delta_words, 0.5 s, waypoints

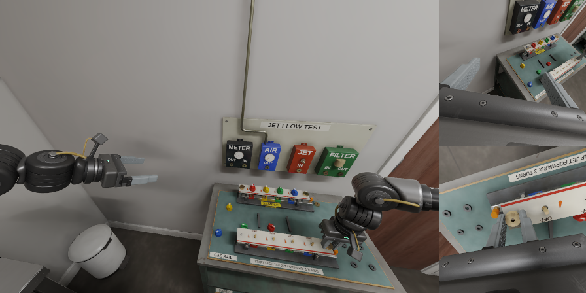R 403 600 253, 0 100 0, -99 0 17, 24. L -245 329 367, 65 49 58, 67 -1 -74, 110. Base. Camera 715, 0 55 84, 100 0 0

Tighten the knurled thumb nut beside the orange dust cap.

R up 1 ccw 4 open 11 L right 0 B500500500
